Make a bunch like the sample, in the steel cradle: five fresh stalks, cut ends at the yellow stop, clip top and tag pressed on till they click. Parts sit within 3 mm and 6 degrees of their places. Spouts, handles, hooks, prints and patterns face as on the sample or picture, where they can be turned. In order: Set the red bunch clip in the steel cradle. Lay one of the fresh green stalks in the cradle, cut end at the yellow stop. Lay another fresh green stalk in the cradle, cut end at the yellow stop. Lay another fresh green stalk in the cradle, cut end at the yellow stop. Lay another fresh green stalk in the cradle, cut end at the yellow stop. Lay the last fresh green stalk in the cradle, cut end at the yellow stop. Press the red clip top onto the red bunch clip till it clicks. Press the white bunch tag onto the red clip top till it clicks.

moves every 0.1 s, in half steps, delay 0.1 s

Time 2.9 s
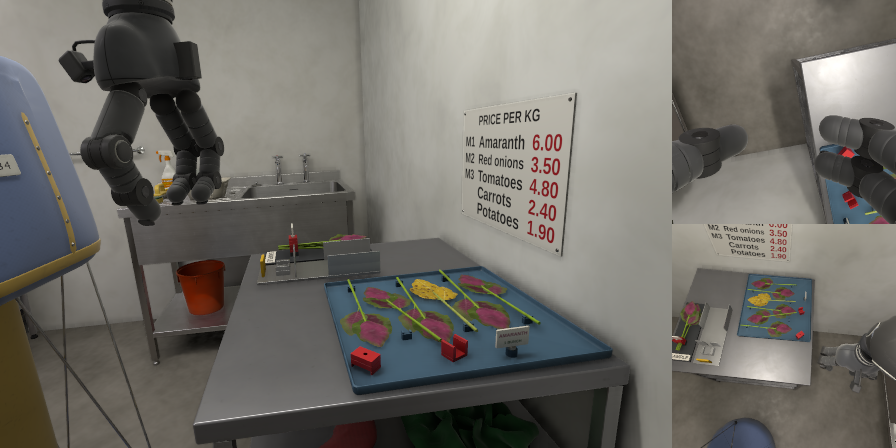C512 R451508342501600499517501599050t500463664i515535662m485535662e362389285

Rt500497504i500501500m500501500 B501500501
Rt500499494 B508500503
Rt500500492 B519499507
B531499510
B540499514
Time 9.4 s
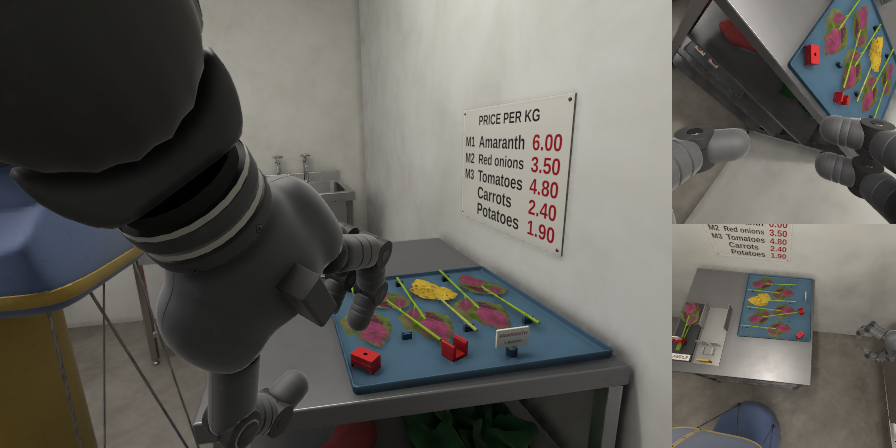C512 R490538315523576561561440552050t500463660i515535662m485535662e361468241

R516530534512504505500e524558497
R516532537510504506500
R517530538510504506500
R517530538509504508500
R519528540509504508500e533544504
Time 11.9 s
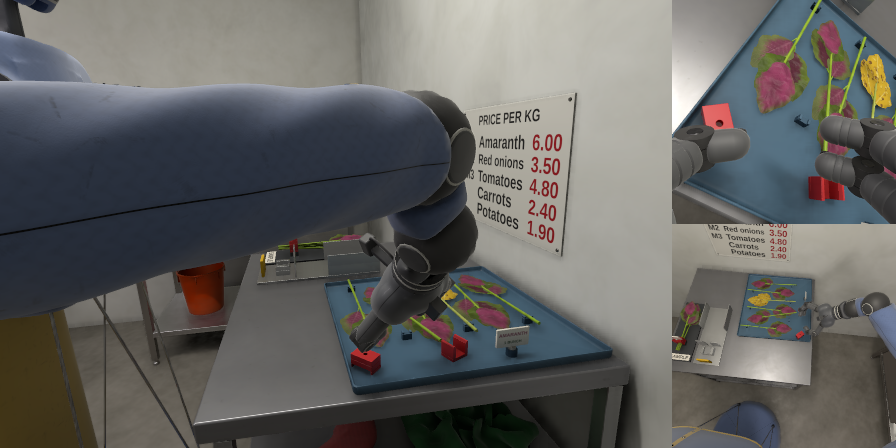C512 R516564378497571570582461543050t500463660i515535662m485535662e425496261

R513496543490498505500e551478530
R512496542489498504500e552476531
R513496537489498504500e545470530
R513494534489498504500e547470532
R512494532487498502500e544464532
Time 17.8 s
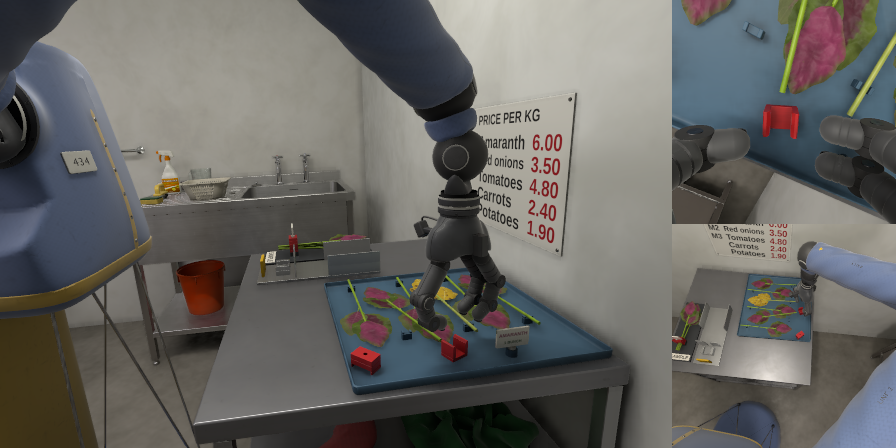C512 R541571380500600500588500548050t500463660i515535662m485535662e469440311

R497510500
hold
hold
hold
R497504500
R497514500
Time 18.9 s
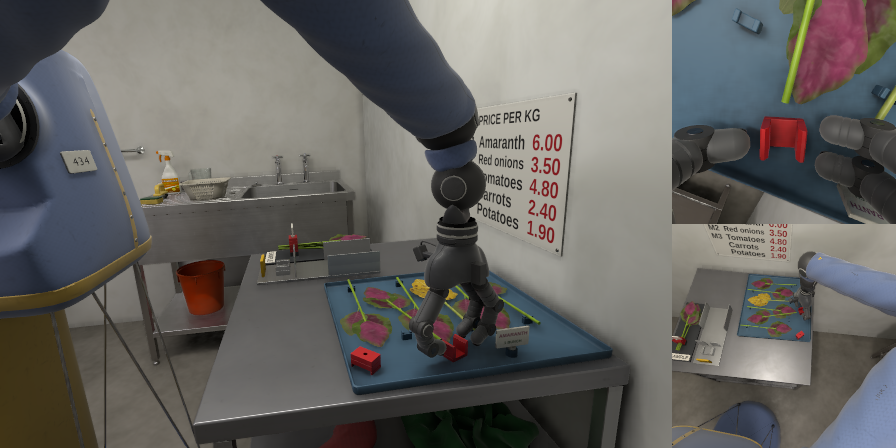C512 R540580380500600500588500548050t500463660i515535662m485535662e471447310

R499500502
hold
hold
Rt500505498i500495498m500495498
hold
Rt500504499
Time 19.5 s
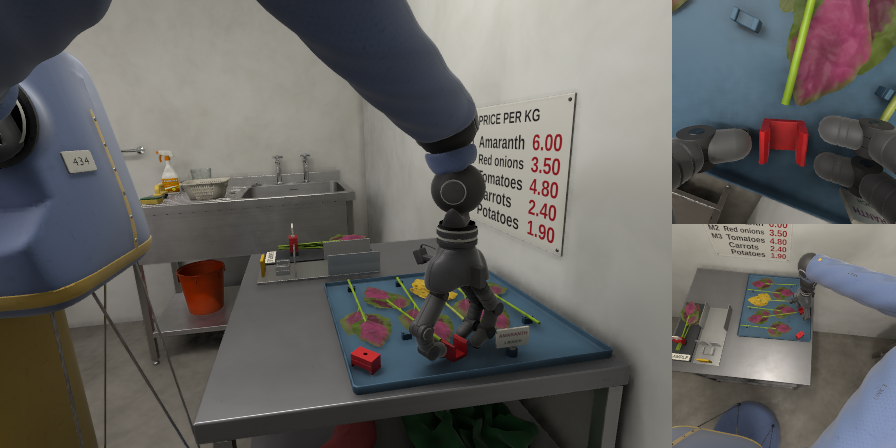C512 R540581380501600500588500548043t500467658i515532660m485532660e471447310

Rt500504500i500495500m500495500
Rt500506500i500495500m500495500
Rt500505500i500495500m500495500
Ri500495500m500495500
Rt500497500i500499500m500499500
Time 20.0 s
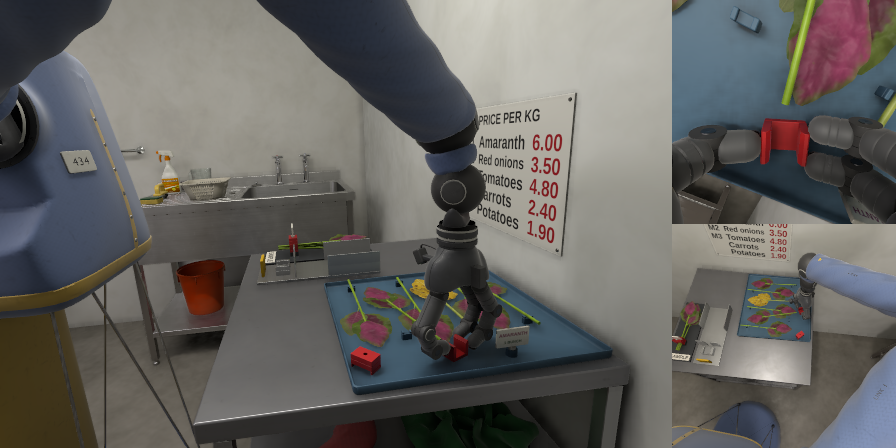C512 R540581380501600500588499548031t500472659i515526660m485526660e471447310

Rt500499499i500499499m500499499
Rt500502499i500498499m500498499
Rt500504498i500497498m500497498
Ri500498499m500498499
Rt500505499i500496499m500496499
hold
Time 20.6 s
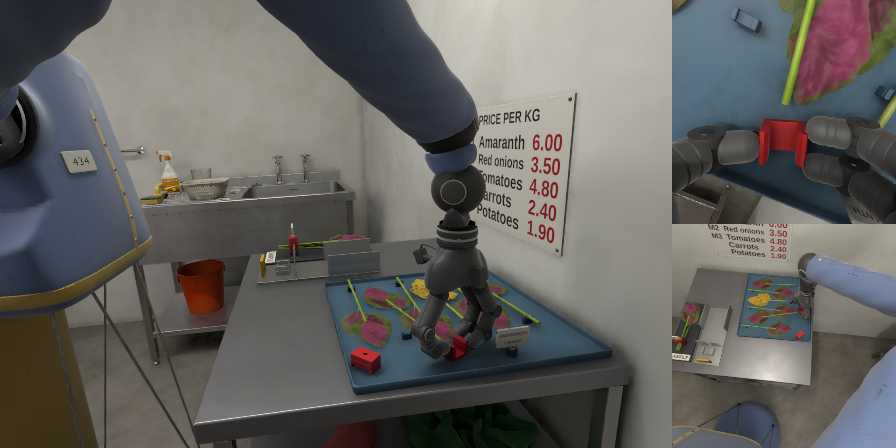C512 R540581380501600500588500548031t500472658i515525659m485525659e471447310

hold
Ri500496499m500496499
hold
R499494502
R499490502
R497478503
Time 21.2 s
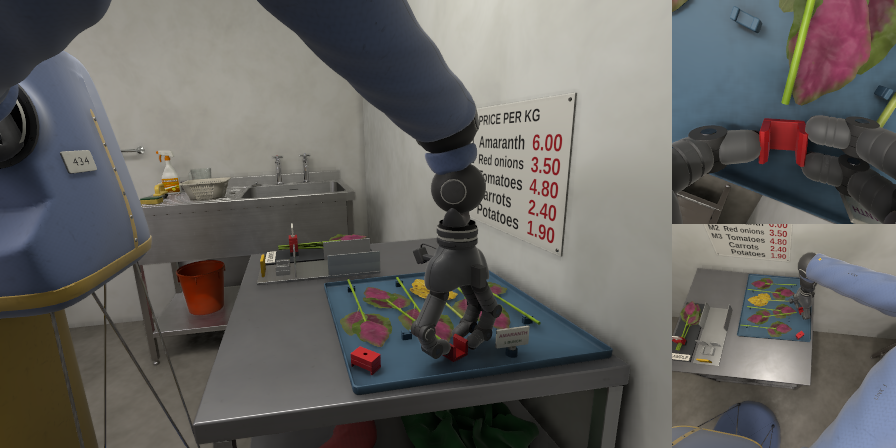C512 R540580380501600500588499548030t500473658i515525660m485525660e471447310

R496460502e493480496
R493440505500498500500e490468499
R488422514500496500500e487460500
R477418530498490499500e489456507
R463424547498482499500e492456512
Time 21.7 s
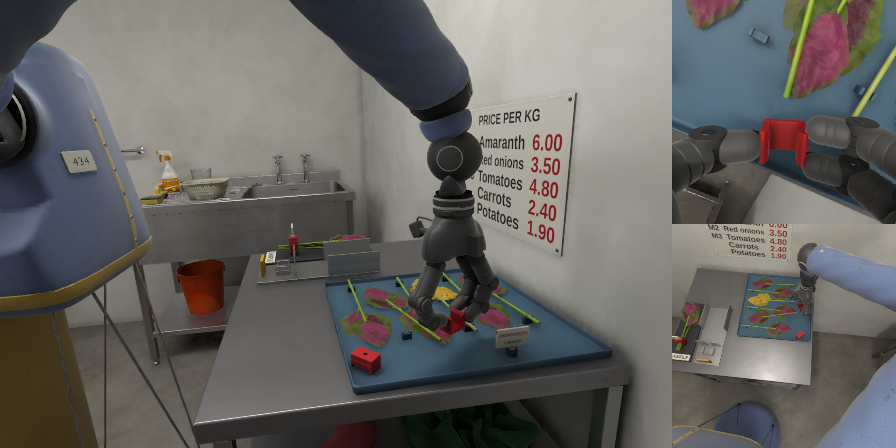C512 R538565383501600500586499551030t500473658i515525660m485525660e467437310

R447442565498476499500e499462523
R437462580498474499500
R431480588498472499500
R428492591497472500500e519486542
R428498591497472500500e523486551
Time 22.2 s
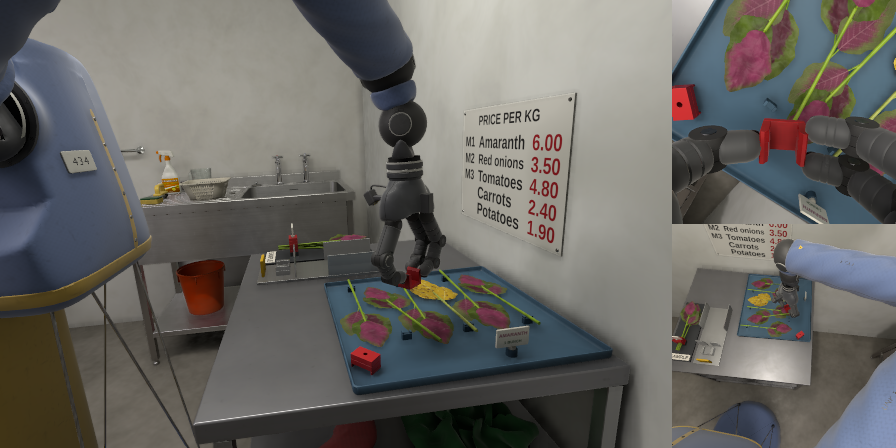C512 R522556403504600499571498570030t500473658i515525660m485525660e469429318

R427500593498472499500e523490553
R424498593498472499500e523492556
R424498593498472499500e524490565
R428498591498474499500
R425498594497472500500
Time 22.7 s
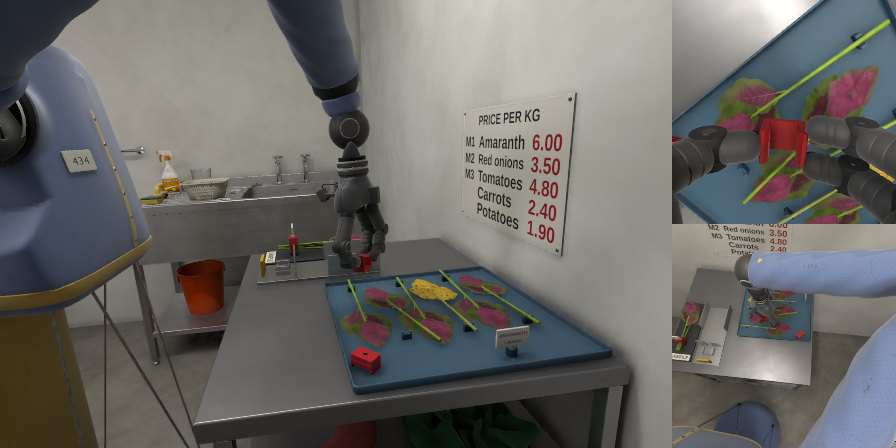C512 R503557427506600498551499586030t500473658i515525660m485525660e475425335

R428498591497472500500e522492582
R427498593497472500500e520490588
R427498593498474499500e517490588
R427498593497474497500
R426498590496472499500
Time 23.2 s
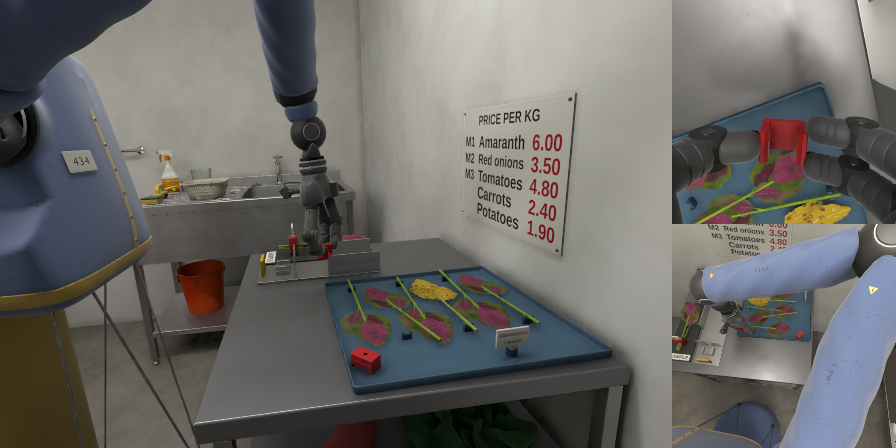C512 R484557452508600496528502596030t500473658i515525660m485525660e480421360

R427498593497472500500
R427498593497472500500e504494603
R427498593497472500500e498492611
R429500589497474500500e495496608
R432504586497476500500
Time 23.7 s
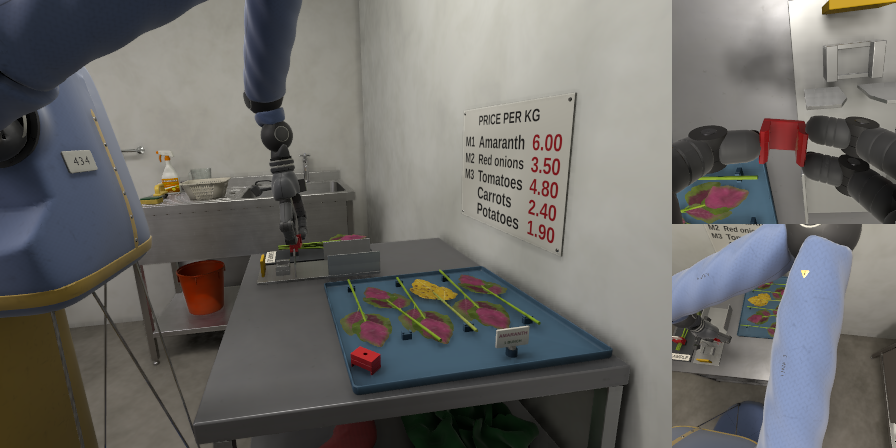C512 R465557476510599494503505600030t500473658i515525660m485525660e480419390

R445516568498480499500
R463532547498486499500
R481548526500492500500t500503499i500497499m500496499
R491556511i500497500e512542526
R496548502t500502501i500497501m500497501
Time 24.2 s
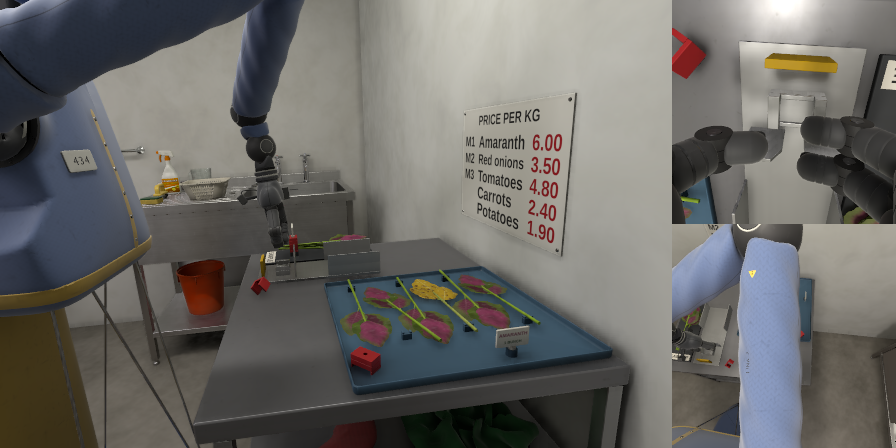C512 R457567487511599494492507599020t500477657i515520659m485520659e481426407

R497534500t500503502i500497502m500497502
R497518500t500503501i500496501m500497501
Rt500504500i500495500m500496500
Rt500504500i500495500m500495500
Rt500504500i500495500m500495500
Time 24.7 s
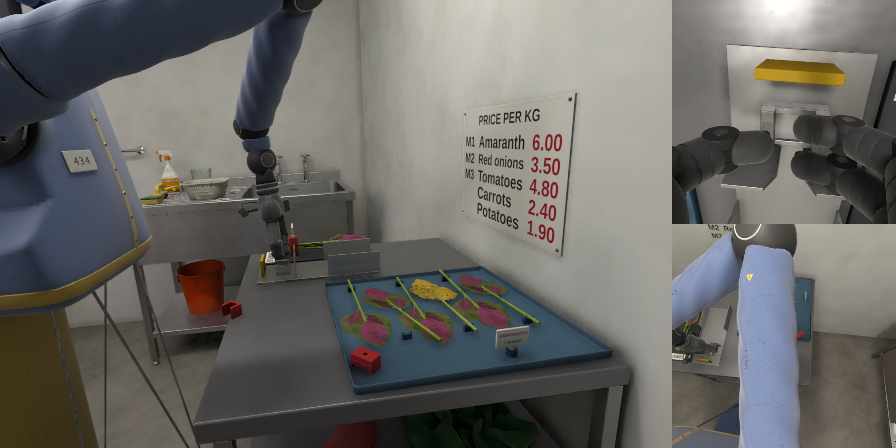C512 R457572487511599494492507599010t500482658i515514660m485515660e482429408

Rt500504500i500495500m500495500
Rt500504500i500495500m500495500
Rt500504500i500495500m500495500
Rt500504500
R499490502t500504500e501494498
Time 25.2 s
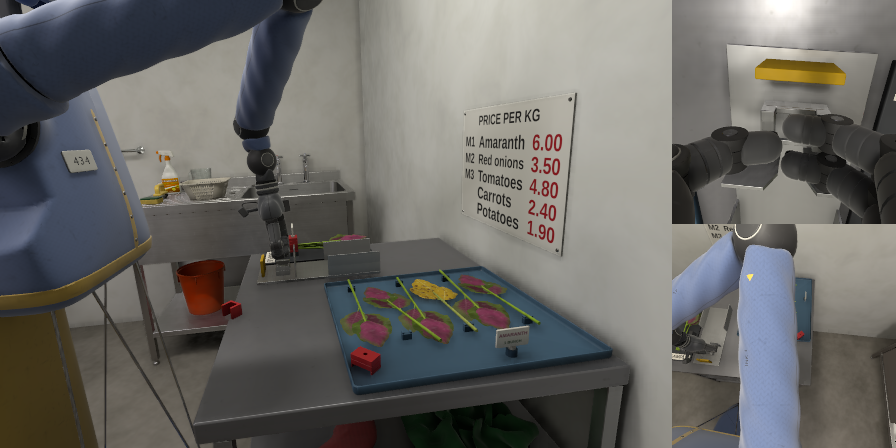C512 R457572487511599494492506599000t500488659i515507660m485508660e482429408

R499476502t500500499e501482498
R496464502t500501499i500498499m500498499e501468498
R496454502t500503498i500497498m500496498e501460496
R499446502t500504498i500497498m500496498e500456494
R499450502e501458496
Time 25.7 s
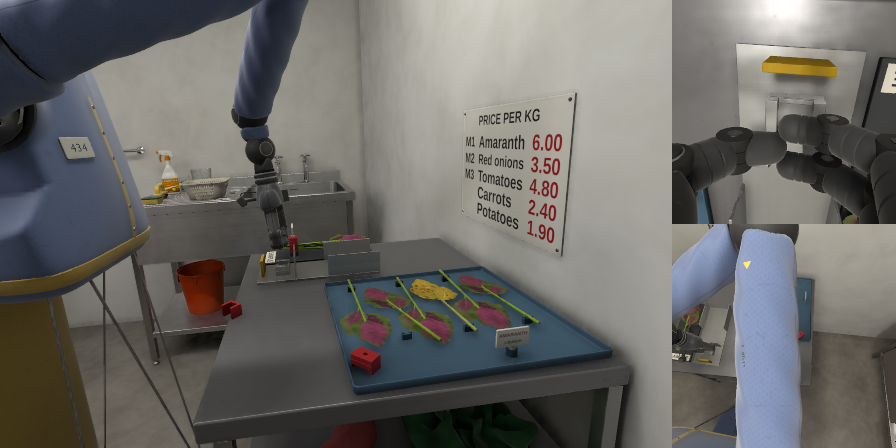C512 R457562487511599494492506599000t500491657i515505659m485505659e482420408

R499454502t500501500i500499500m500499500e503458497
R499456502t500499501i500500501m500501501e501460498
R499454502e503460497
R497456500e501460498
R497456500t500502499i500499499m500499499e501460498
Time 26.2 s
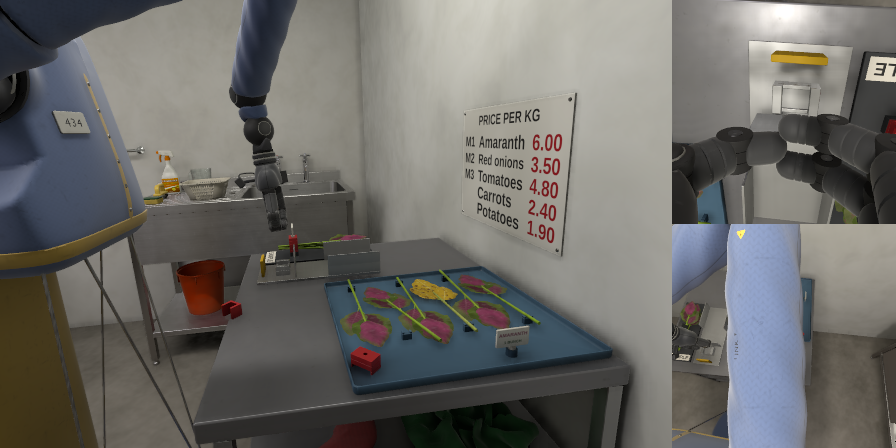C512 R457550487511599494492506599000t500490658i515505660m485505660e482408408

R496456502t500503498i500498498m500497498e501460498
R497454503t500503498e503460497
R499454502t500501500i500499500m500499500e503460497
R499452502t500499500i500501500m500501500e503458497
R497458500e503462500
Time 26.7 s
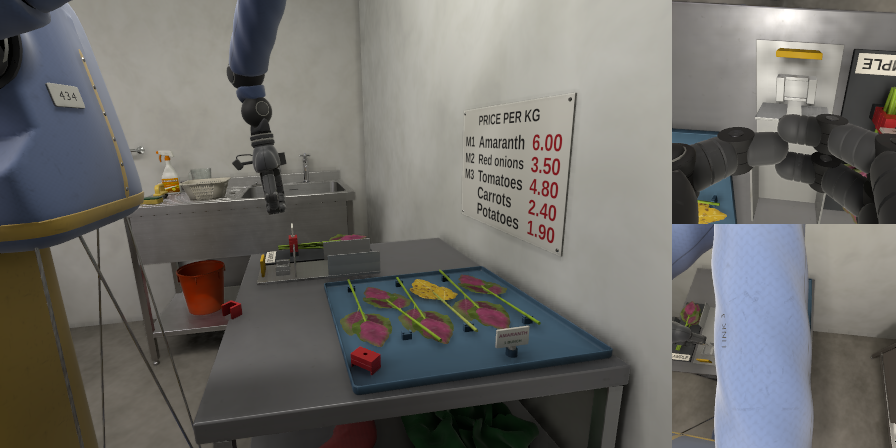C512 R457539487511599494492506599000t500491658i515505659m485505659e482397408

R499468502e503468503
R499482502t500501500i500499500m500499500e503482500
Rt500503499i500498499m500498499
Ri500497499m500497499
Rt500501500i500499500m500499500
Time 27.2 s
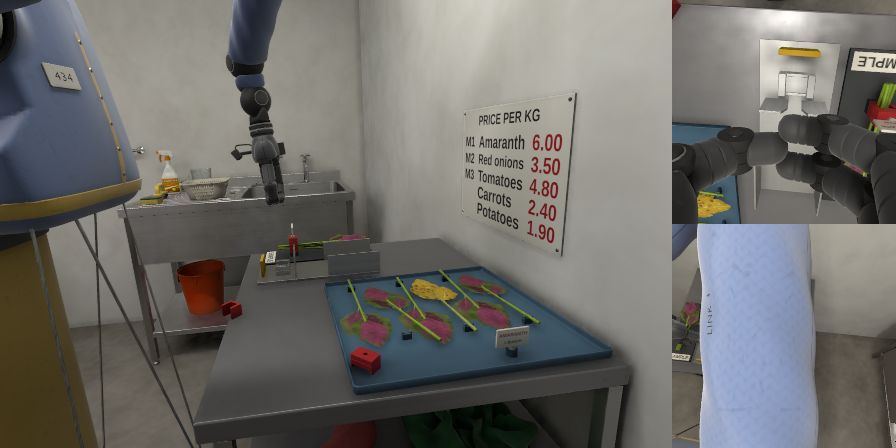C512 R457534487511599494492506599000t500492657i515505659m485505659e482392408

Rt500499500i500500501m500500501
R496498502t500499500
hold
Rt500501500i500500499m500500499
Rt500503499i500498499m500499499
Rt500504498i500498498m500498498
Rt500501499i500499499m500499499
R497502495500498500500t500495501i500506501m500506501
R493506486500494500500t500482503i500515502m500519503
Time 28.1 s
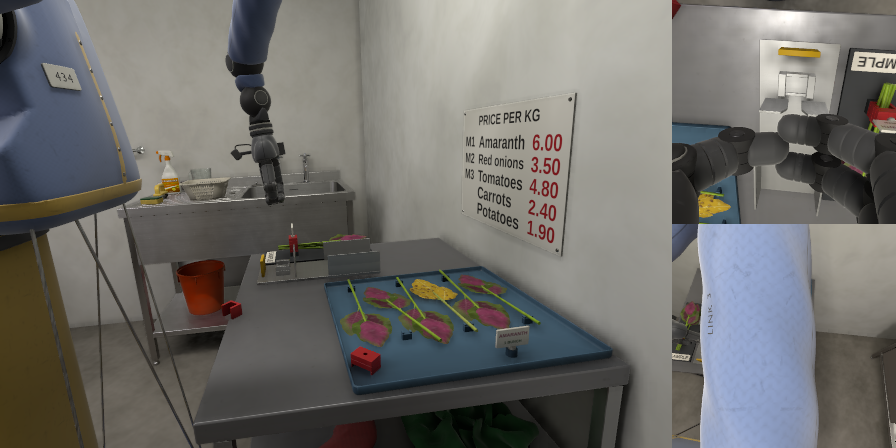C512 R457535487511599494492506599000t500491657i515505659m485505659e482392408

R486514473503488500500t500475503i500528502m500525502
R480522459503482500500t500477502i500524501m500521501
R475532442506476500500t500487501i500516500m500515500
R473538433506470500500i500507500e518524439
R471542426506468500500e516526435
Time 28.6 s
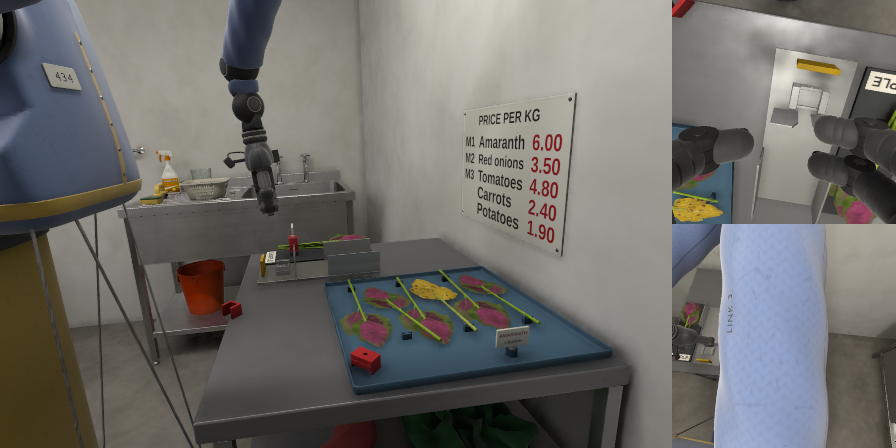C512 R453541476512599499476503597047t500464661i515534661m485533661e485396397

R470542424505468497500t500500499
R468544423505468497500
R468542426505468497500
R467544425505466497500e515550418
R470544424505466497500e510554414
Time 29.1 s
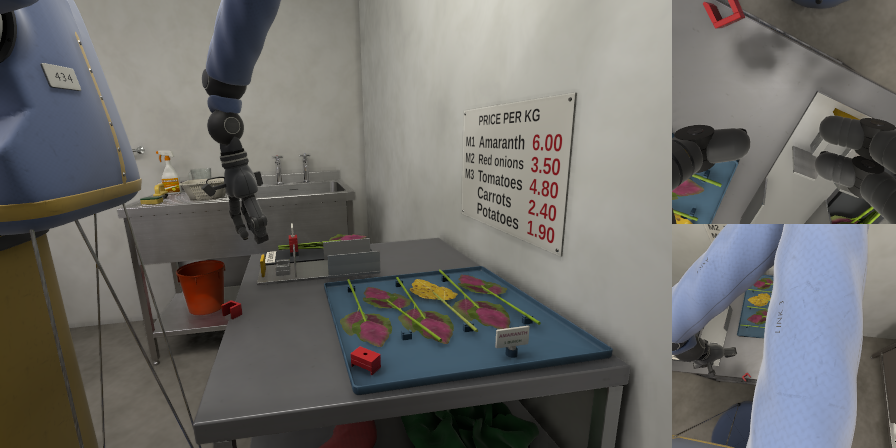C512 R445553456513599508449500586050t500463660i515535661m485535661e490407380

R470544424507468495500e508562401
R470542427505470494500
R472544437505474494500e499584387
R476544448505476494500e491616366
R483540462505482494500e486612378
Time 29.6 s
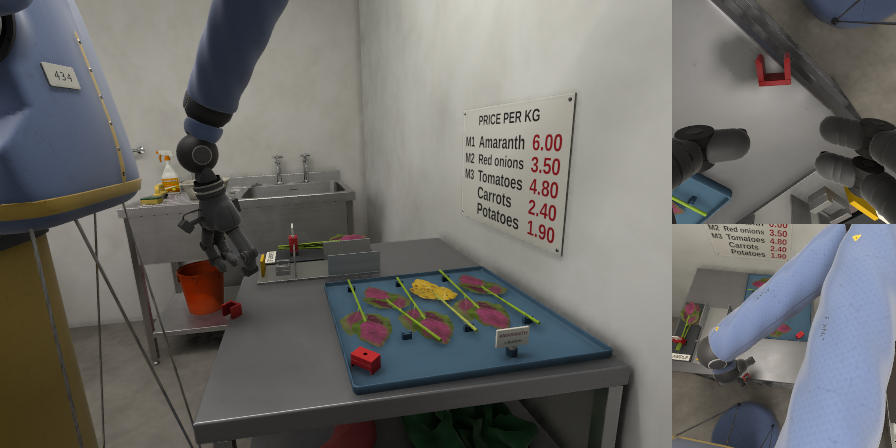C512 R438566437515597517427499568050t500463660i515535661m485535661e490428353

R488534474505490494500e483582409
R493524489504496495500e487554439
R496514499503498497500e486546449
R497504503e490530463
Re493512478
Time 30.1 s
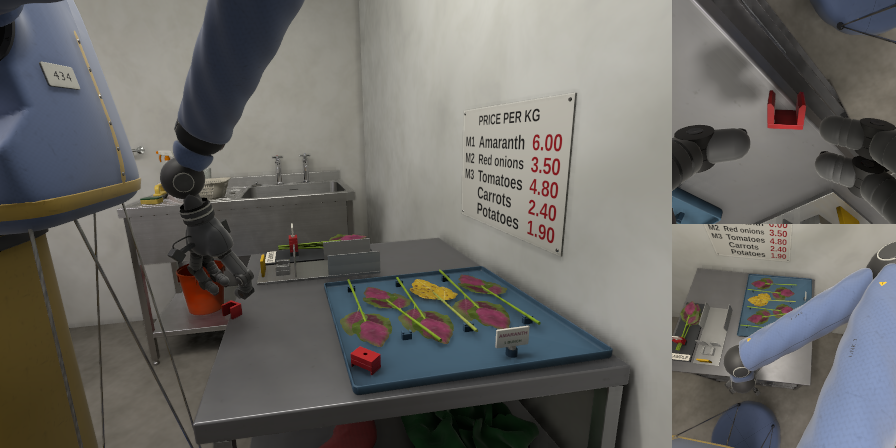C512 R436573432517596522422499563050t500463660i515535661m485535661e487443339

hold
R497498503
hold
hold
R499500502
R497504500
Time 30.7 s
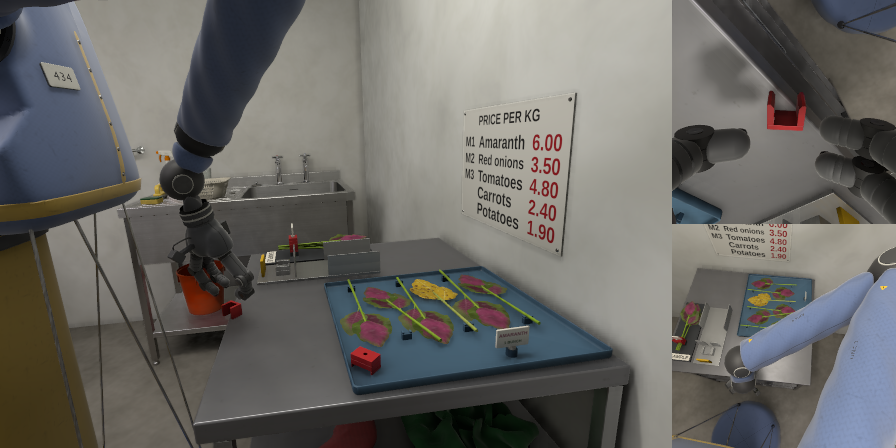C512 R436573432517596522422499563050t500463660i515535661m485535661e487443339

R496512502500500497500
R496518502
R499524502
R499528502e484552463
R499528502e481560458
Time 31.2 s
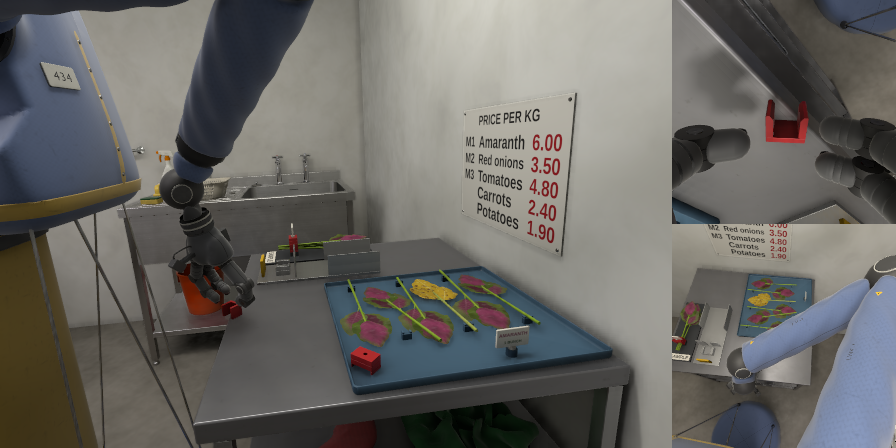C512 R436579432518596522422500562050t500463660i515535661m485535661e486451337

R499524502e480556459
R497514503e485536471
R497508503
R497504503
hold
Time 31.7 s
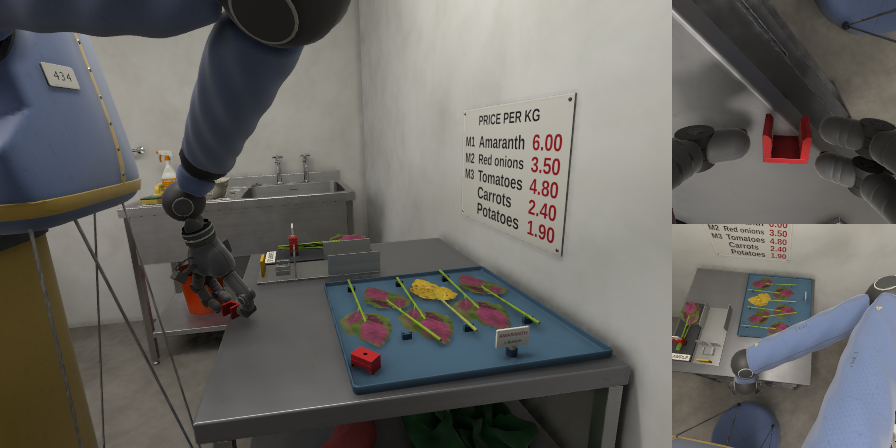C512 R436583432518596522422500563050t500463660i515535661m485535661e484459333

hold
hold
hold
Rt500504499i500496499m500496499
Rt500505499i500495499m500495499
hold
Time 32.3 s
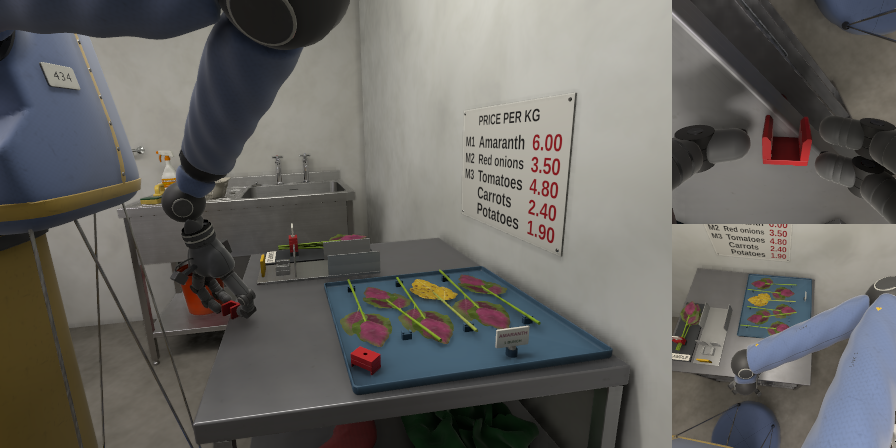C512 R436583432518596522422500563046t500465659i515533661m485534661e484459333

Rt500504499i500494499m500494499
Rt500506500i500495500m500494500
Ri500495500m500495500
Ri500495500m500495500
Rt500498500i500499500m500499500
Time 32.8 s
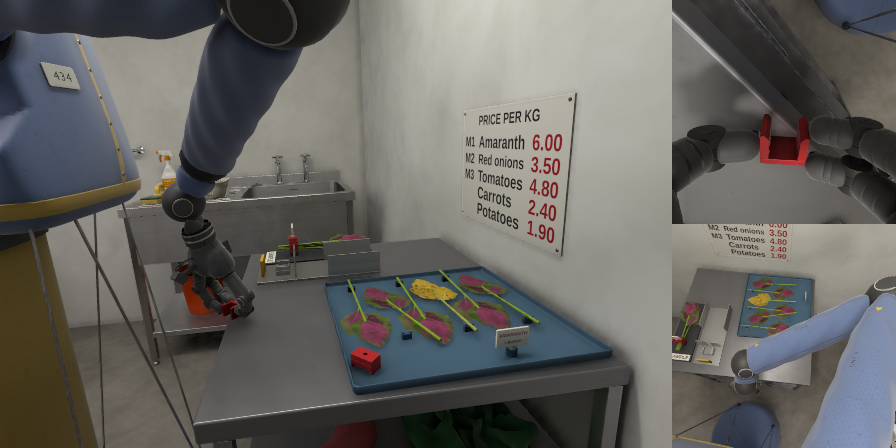C512 R436583432518596522422500563031t500472659i515526660m485526661e484459333

Rt500499499i500499499m500498499
Rt500502498i500498498m500497498
Rt500504498i500497498
Ri500498499
Rt500505498i500497499m500496499
Rt500505499
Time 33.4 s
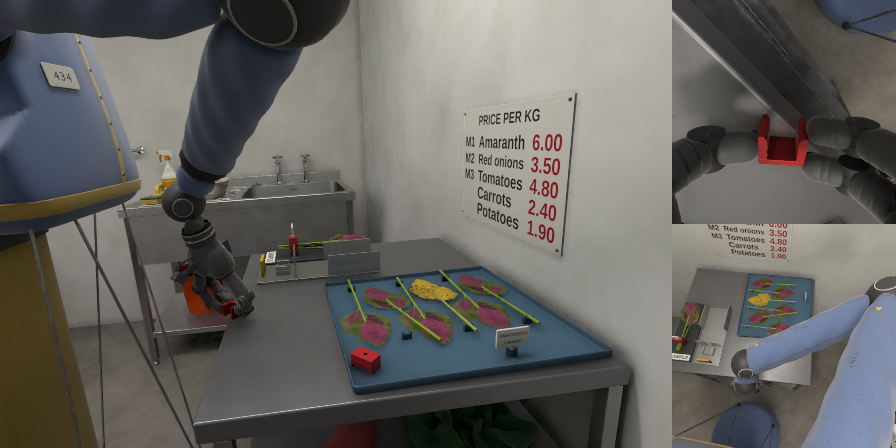C512 R436583432518596522422500563031t500472658i515525659m485525660e484459333

hold
Ri500496500
R502494501
R508488499499500502500
R517482499493502505500
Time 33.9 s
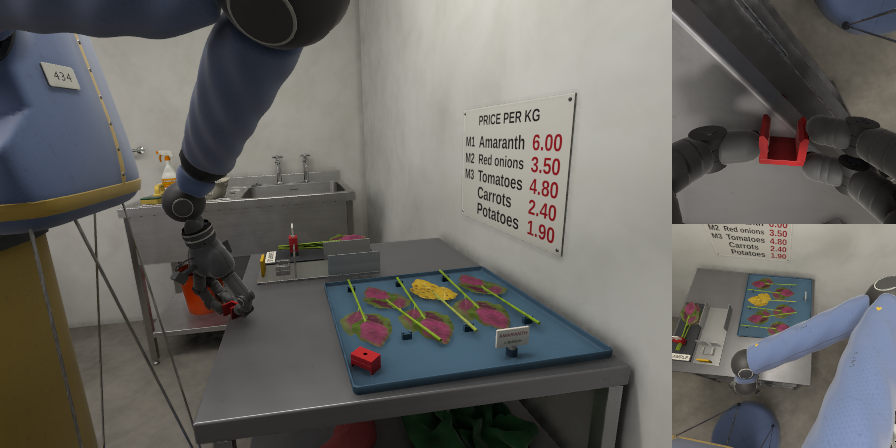C512 R437583431518596522422500563030t500473658i515525660m485525660e484458332

R523482498488506511500
R526484501483510517500
R527488502478512523500
R528492501472514526500
R530492499472514526500
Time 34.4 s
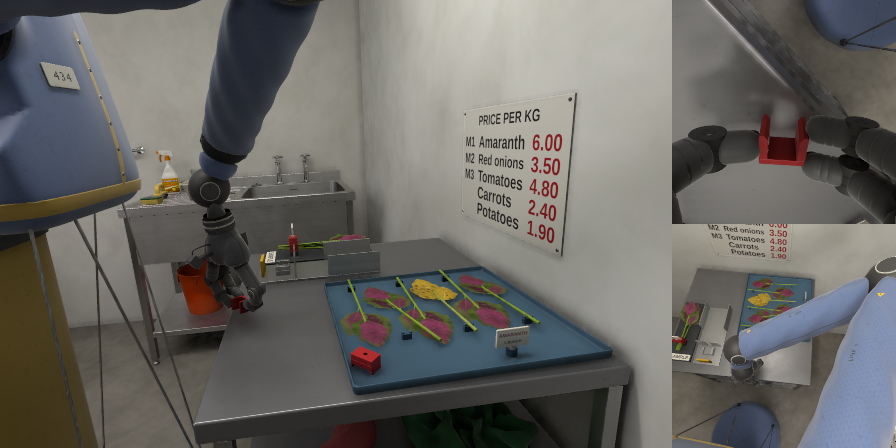C512 R443579430505600508427498568030t500473658i515525660m485525660e488445343

R528492501472514526500
R528494501472514526500
R527494502474514528500
R527496502475514529500e510494540
R526500501477516530500
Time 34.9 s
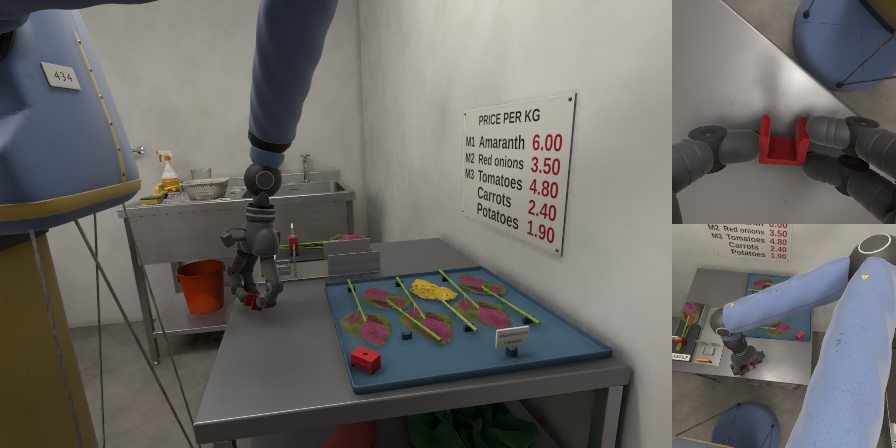C512 R450578430479597486437498578030t500473658i515525660m485525660e491440354

R523502501477516530500
R523502501477514530500
R523504501480512530500e509500563
R523506501480512530500e509492576
R521508503478512529500e506506576
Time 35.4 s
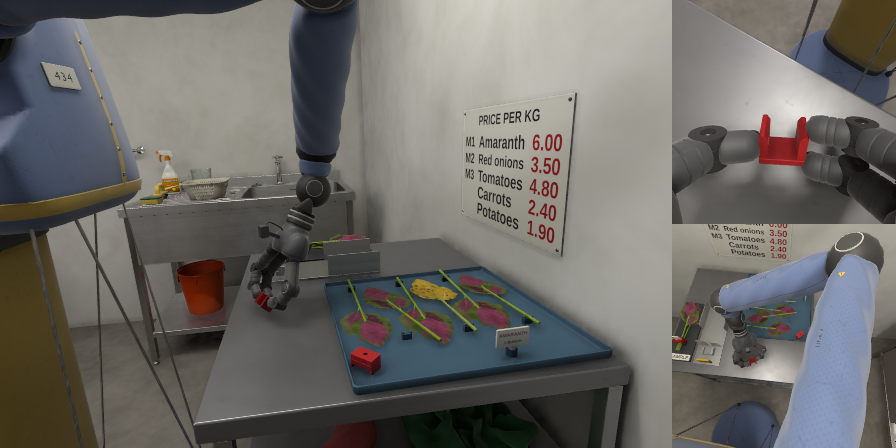C512 R456578429451583473449498586030t500473658i515525660m485525660e493441368

R513512503482510524500e505526562
R510510501487508518500e500516552
R503508500494504510500e501500543
R500508500497502503500e501490533
Ri500496498e500498516
